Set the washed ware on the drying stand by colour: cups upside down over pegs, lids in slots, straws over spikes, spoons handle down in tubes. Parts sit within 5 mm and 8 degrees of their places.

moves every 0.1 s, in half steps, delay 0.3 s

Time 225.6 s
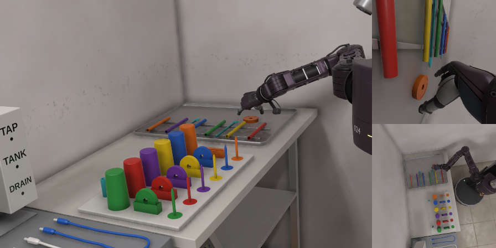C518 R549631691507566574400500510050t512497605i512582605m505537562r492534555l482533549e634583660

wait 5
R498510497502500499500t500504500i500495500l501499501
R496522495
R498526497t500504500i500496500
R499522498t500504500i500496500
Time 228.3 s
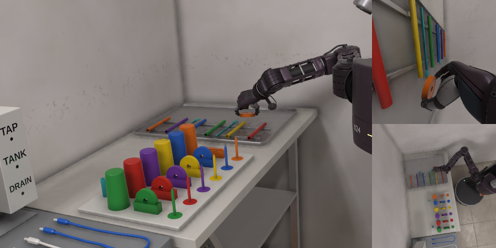C518 R543627679506581558401496515035t513506604i513571605m505537555r492534549l482533545e629583662

R465478426462508513500e468502507
R465480426462508513500e468492507
R467484425461508511500
R466486423461506511500r499501499l500501499
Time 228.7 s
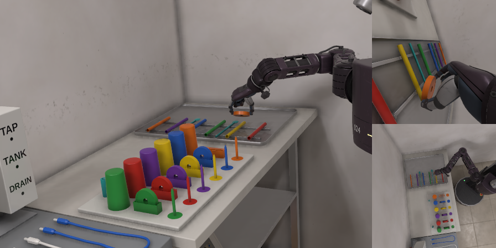C518 R536622664501594534403493522036t513506604i513571605m505538553r492535548l482534544e623584663

R464486425462506513500
R465488426462508513500
R467488425461508511500
R467490425461508511500
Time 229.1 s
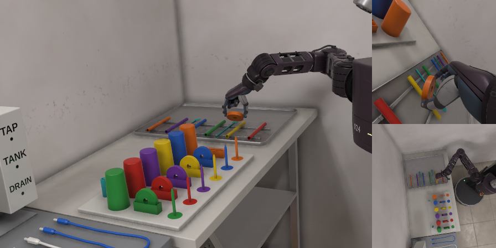C518 R530619650495599512404492528036t513506604i513571605m505538553r492535547l482534543e618583664

R467492425462508513500
R466496423462508513500
R466500423462508513500
R467504425461508511500
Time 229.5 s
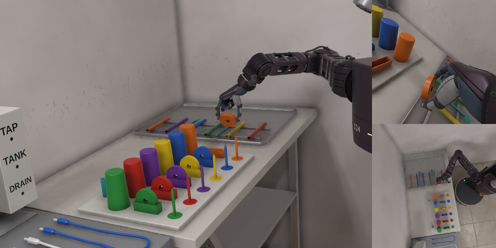C518 R523617633486598483407493537036t513506604i513571605m505538553r491536547l482535543e610584664

R467506425461508511500
R468510427464506512500
R472514431466506511500
R477514442470506510500
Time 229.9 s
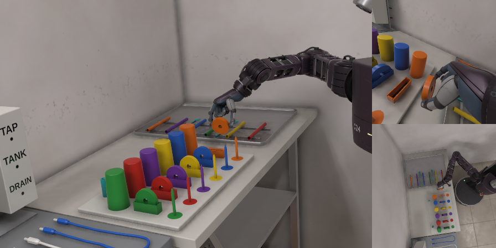C518 R516617619478590462410496543036t513506604i513571605m505538553r491536547l482535543e604584664

R482510456478506507500
R489506471486504505500
hold
hold
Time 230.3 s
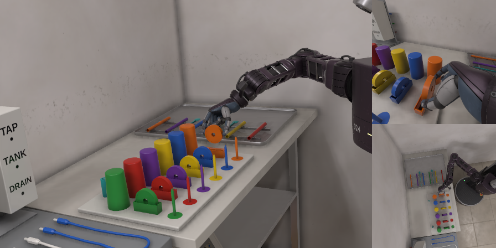C518 R511619606470578445412500547036t513506604i513571605m505538553r491536547l482535543e597583663

hold
hold
hold
R500500500
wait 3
R503510498
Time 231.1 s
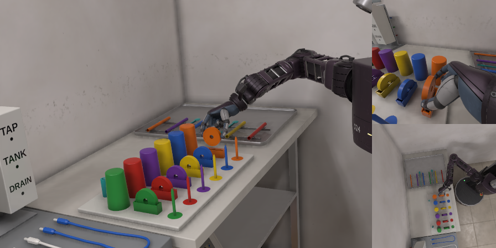C518 R510620604468575442412500548036t513506604i513571605m505538553r491536547l482535543e594583663

R506518498
R504524499
R502524499
R500524497
R500522497
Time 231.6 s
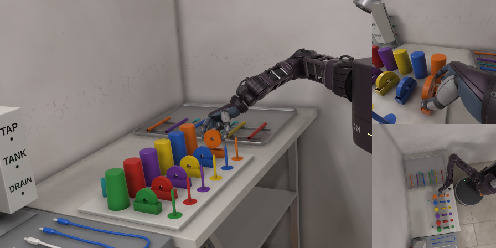C518 R510622604468575442412500548036t513506604i513571605m505538553r491536547l482535543e595584663

R500518497
R500516497
R499510498
hold
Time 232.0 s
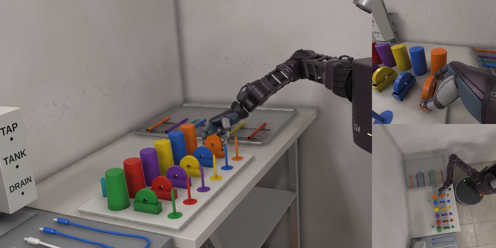C518 R510627604468575442412500548036t513506604i513571605m505538553r491536547l482535543e594584663

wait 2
Rt500506500i500494500
R500500497500498500500t500499500i500499500
Rt500498500i500502500
R501496502t500496500i500504500
R504482509t500491500i500511500m500499502r500500501l500500501e518506501
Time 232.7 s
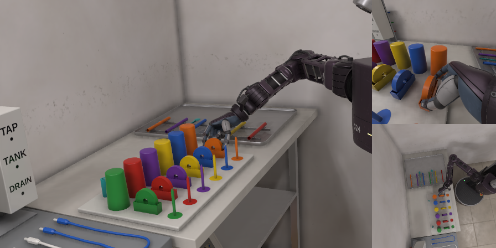C518 R510629604468575442412500548036t513506604i513571605m505538553r491536547l482535543e593584663

R504466522502502499500t500492500m500500505r500499505l501498502e526506505
R497458547506502498500t500496500i500505500m500500505r500499504l500498504e534504505
R489460563508502497500m500500505l500499503
R491474549m500499504r500498503
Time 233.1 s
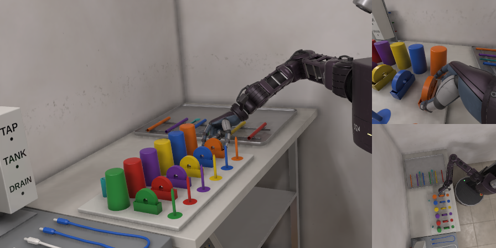C518 R510627604469575442412500547044t512500604i512577606m505537553r491536547l482535543e595584663

R495490521502500499500m500499504l501500501
Rm500500502r500499503l501500501
Rl500500501
Rl500500501
